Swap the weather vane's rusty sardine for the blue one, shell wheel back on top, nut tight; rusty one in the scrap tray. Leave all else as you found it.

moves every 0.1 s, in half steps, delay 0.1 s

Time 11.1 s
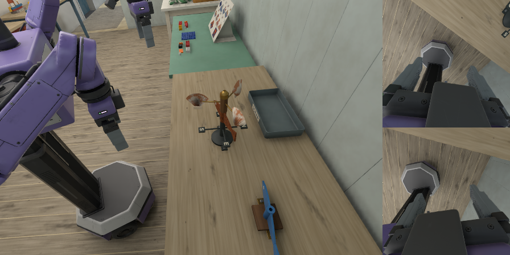C546 R443591335501600500543500410094e393570277 L453568431500600500543500410094e375516462

hold
B503500495
B512500482
R500500500 B525499463
L506502499 B536498446
R508504498 B544497435
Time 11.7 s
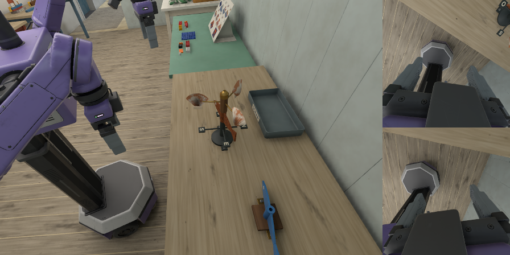C546 R444591330501600500537500407094e391570276 L460567426501600500537500407094e382516462

B548497431
L501500497 B548497431
B544498437
B536498448
B525499463
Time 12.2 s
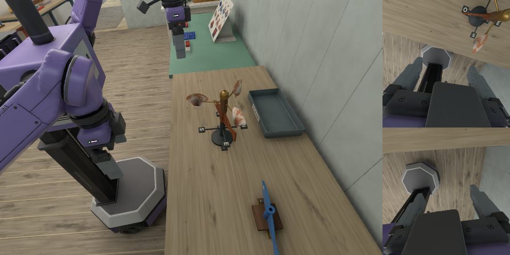C546 R449591315500600500514500401094e383570274 L487568404500600500514500401094e418516457

R496498502 B512500481
L493496504 B508500489
R494496505 B513499480
R499498503 B525499461
B536498446
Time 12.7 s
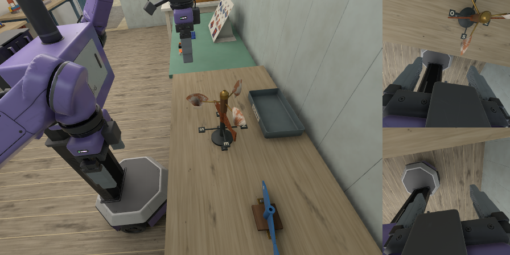C546 R447590309501600500506500400094e380570274 L492567395501600500506500400094e431516453

L513506494 B544497436
R504504496 L506504495 B548497429
B548497430
B544497436
B536498446
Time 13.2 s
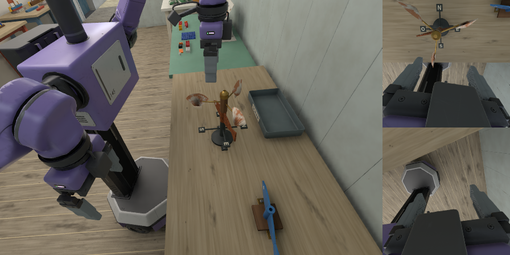C546 R446591293500600500483500402094e372570275 L511568365500600500483500402094e462516438

R498498501 B526499462
L497498504 B514499480
R498496505
hold
hold
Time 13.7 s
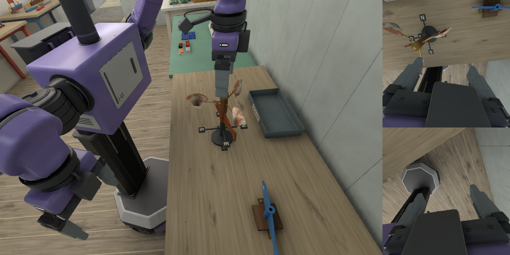C546 R445591286500600500473500404094e368570276 L516568353500600500473500404094e477516427

L501500502
hold
hold
hold
hold
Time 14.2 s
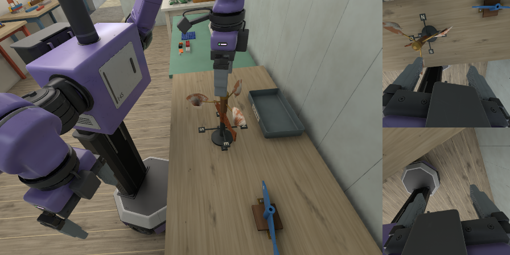C546 R445591287500600500473500404094e368570276 L515568353500600500473500404094e477516428

hold
hold
L501502502500516500460 B500500500
L501504506500534500460
L501506511500564500472
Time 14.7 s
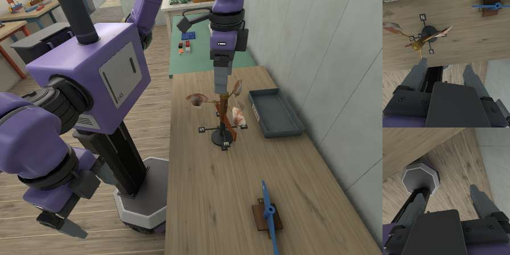C546 R445591287500600500473500404094e368570276 L515568353500600500470500405061e477516428

L503510514500588500500
L504514518500614500500e541516533
L505514520500632500500e549522540
L504516522500644500500e555530542
L505516524500650500500e554534540
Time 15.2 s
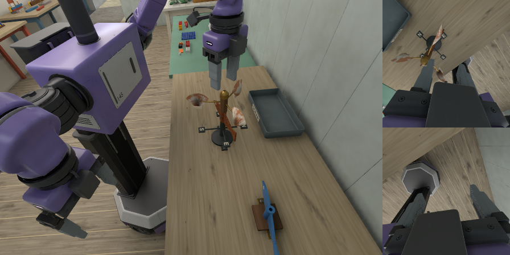C546 R445591287500600500473500404094e368570276 L516570356500600500417500445048e482518433

L504516522500650500500e555540538
L504516522500650500500e554544536
L504516522500650500500e553548534
L504516522500650500500e549552531
L505516524500650500500e547556528
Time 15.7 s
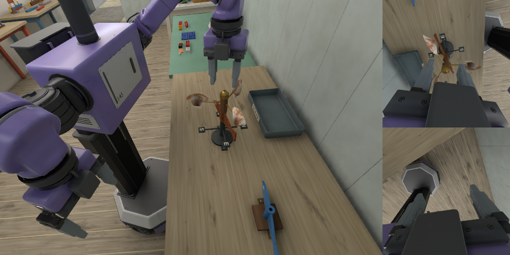C546 R445591287500600500473500404094e368570276 L517574361500600500410500543048e493525441

L505516524500650500500e544558525
L504518522500650500500e543562523
L506518521500650500500e539564521
L504518522500650500500e536568518
L504518522500650500500e532570515
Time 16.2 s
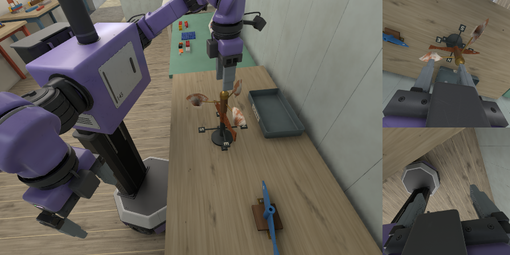C546 R445591287500600500473500404094e368570276 L518577365500600500491500600048e502537446

L504516522500650500500e529572513
L504516522500650500500e526570507
L504516522500650500500
L507518523500650500500e516552510
L507518523500650500500e511538517
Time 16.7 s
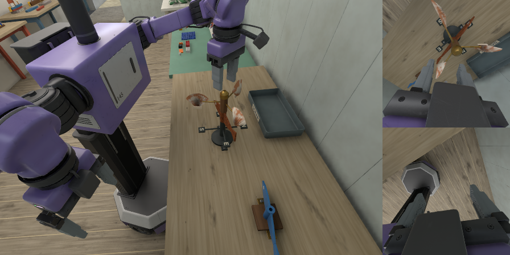C546 R445591287500600500473500404094e368570276 L519580370500600500581500558048e508551448

L504518522500650500500e508528516
L504516522500650500500
L502516521500650500500
L504518521500642500500
L503516519500630500500
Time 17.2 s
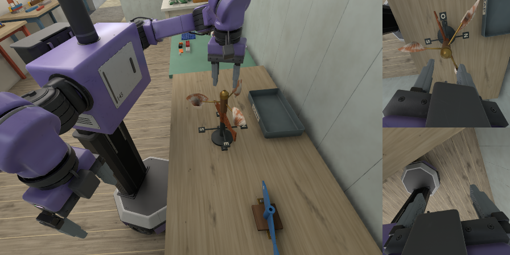C546 R445591287500600500473500404094e368570276 L520584374500600500592500460048e510559451

L504514513500602500500
L503508510500574500500
L500506504500542500500
hold
hold
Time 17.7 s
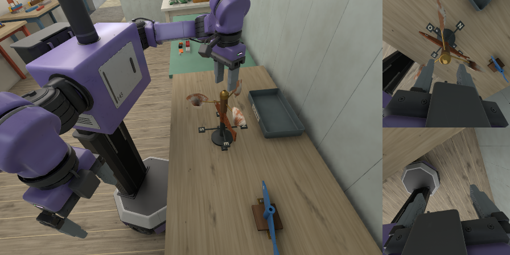C546 R445591287500600500473500404094e368570276 L520586376500600499554500416048e511567452

L500500500
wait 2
L501506502
L501514502
L501526502
L500536500
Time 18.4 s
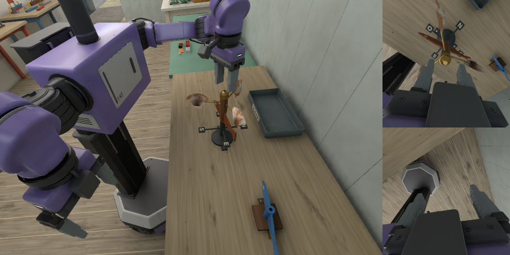C546 R445591287500600500473500404094e368570276 L520587376500600500553500415048e511568452

L500542500e499542498
L498544501e498544501
L499538503e497542499
L499530503
L501518502
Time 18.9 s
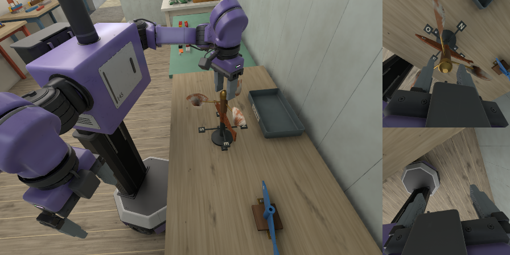C546 R445591287500600500473500404094e368570276 L520595377500600500553500415048e511576452

L500510500
hold
L500500500500500500460
L500500500500500500460
L500500500500500500460
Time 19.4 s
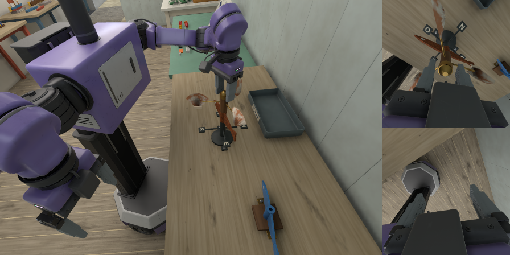C546 R445591287500600500473500404094e368570276 L520597377500600500553500415030e511579452

L502500499500500500490
L502500499500500500490
L502500499500500500490
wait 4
L502500499500482500500
L502500499500464500500
L502500499500436500500
L502500499500414500500
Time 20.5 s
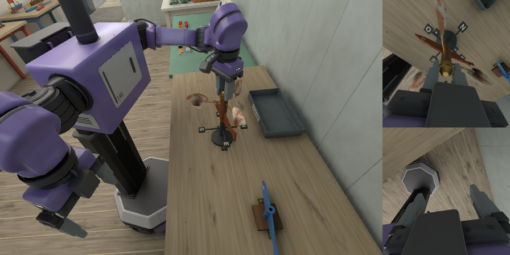C546 R444591287500600500473500404094e368570276 L520597377500600500558500418029e511578452

L502500499500388500500
L502500499500368500500e501450520
L502500499502354499500
L502500499502350499500e499442516
L502500499502348499500
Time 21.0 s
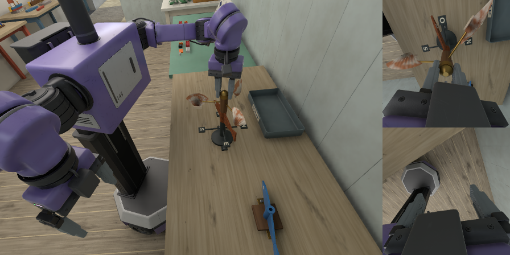C546 R444591287500600500473500404094e368570276 L520597377500600499598500479029e511570455

L502500499500348500500e495442516
L502500499500348500500
L502500499500348500500e490440512
L502500499500348500500
L502500499500348500500e487444506
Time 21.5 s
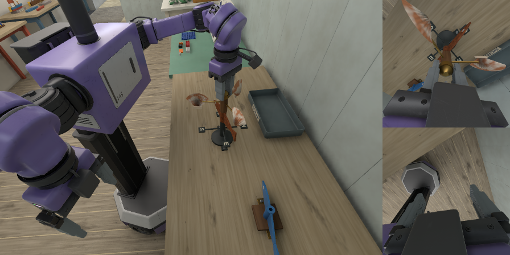C546 R444591287500600500473500404094e368570276 L520597377500600500567500574029e510558459

L504500498500346500500
L504500498500348500500e483444502
L503500501500348500500
L503500501500348500500e479442497
L503500501500346500500
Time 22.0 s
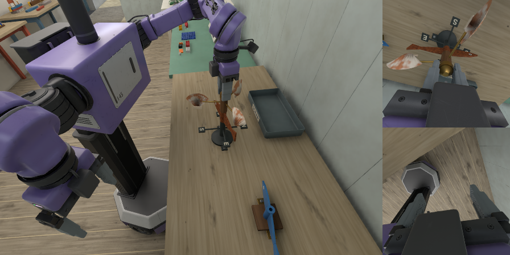C546 R444591287500600500473500404094e368570276 L520597377500600500470500595029e507546459

L503500501500346500500e475444495
L503500501500348500500
L503500501500348500500e470444488
L503500501500348500500
L503500501500348500500e465444484
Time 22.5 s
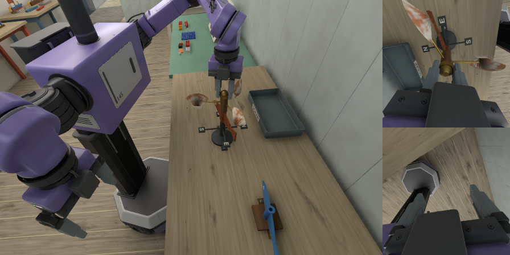C546 R444591287500600500473500404094e368570276 L520597376500600500402500521029e502535458

L503500501500348500500
L503500501500348500500e460448478
L501500502500348500500
L501500502500348500500e452450470
L501500502500346500500
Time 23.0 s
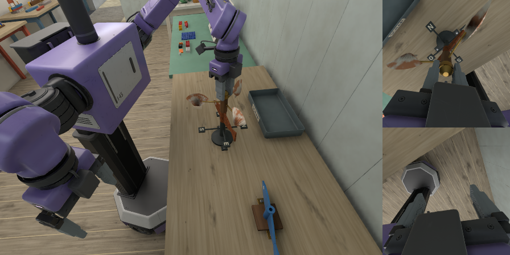C546 R444591287500600500473500404094e368570276 L520597376500600500433500426029e494524454

L501500502500346500500e448454463
L501500502500348500500
L501500502500348500500
L500500500500348500500e443464453
L500500500500352500500
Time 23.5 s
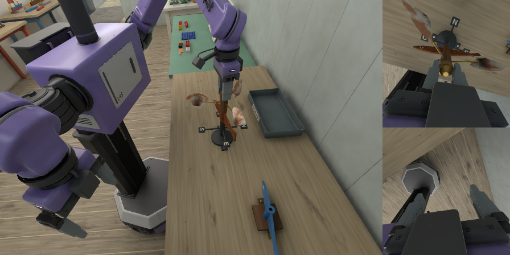C546 R444591287500600500473500404094e368570276 L520597377500600500530500405029e483514447

L502498499500374500500
L502500499500404500510
L502500499500442500500
hold
hold
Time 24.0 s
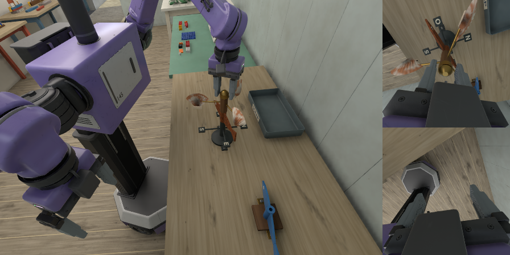C546 R444591287500600500473500404094e368570276 L520596377500600500590500457039e474510439

hold
hold
hold
L500500500500546500500e523508520
L500500500500594500500
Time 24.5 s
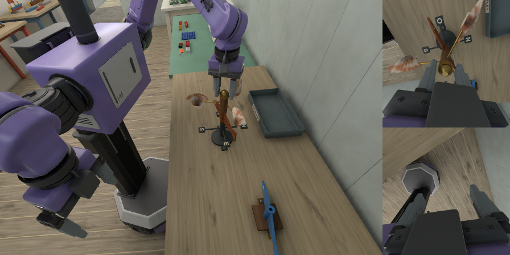C546 R445591287500600500473500404094e368570276 L520597376500600500592500460039e474509439

L501500502500632500500e555526548
L501500502500648500500
L501500502500650500500e560536548
L500498500500652500500
L500500500500652500500e557544543
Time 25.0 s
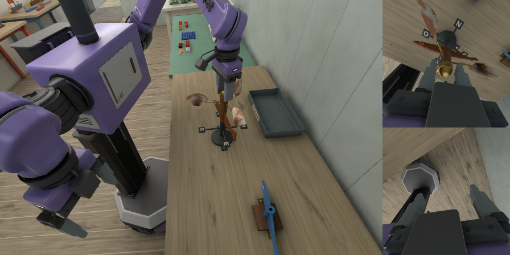C546 R445591287500600500473500404094e368570276 L520597377500600500527500404039e483514447

L500500500500652500500
L500500500500652500500e553552534
L500500500500652500500
L500500500500652500500e547556528
L500500500500652500500
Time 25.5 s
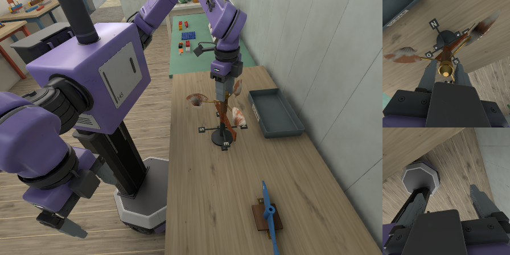C546 R445591287500600500473500404094e368570276 L520596377500600500430500429039e493523454

L501500502500652500500e542558521
L500500500500652500500
L500500500500652500500e536560513
L500500500500652500500
L500500500500652500500e530562510
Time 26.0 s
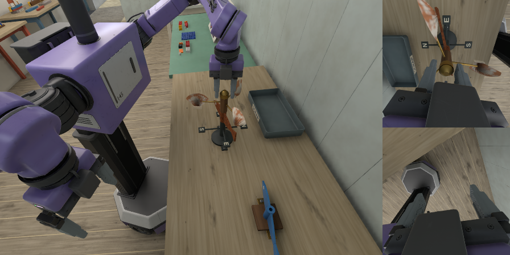C546 R445591287500600500473500404094e368570276 L520596377500600500403500525039e501534458

L500500500500652500500
L501500502500652500500e525560505
L500500500500652500500
L500500500500652500500e521560501
L500500500500652500500
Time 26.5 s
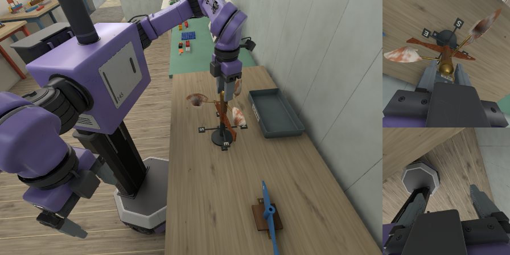C546 R445591287500600500473500404094e368570276 L520596377500600500474500596039e507546459

L500500500500652500500e517562494
L501500502500652500500
L500502500500652500500e513564494
L500502500500652500500
L500502500500652500500e508564489
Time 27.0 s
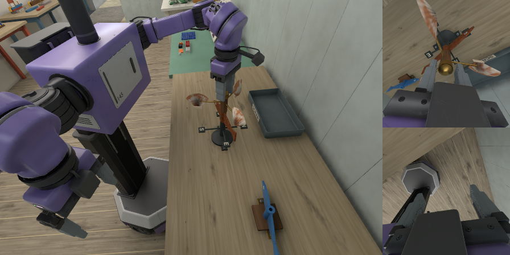C546 R445591287500600500473500404094e368570276 L520596377500600500570500571039e510557458

L500500500500652500500
L500500500500652500500e505566479
L500500500500648500500
L500500500500624500500
L500500500500594500461
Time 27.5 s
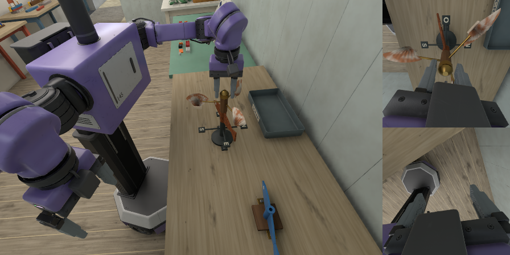C546 R445591287500600500473500404094e368570276 L520596377500600500597500476039e511570455

L500500500500558500500
hold
hold
hold
hold
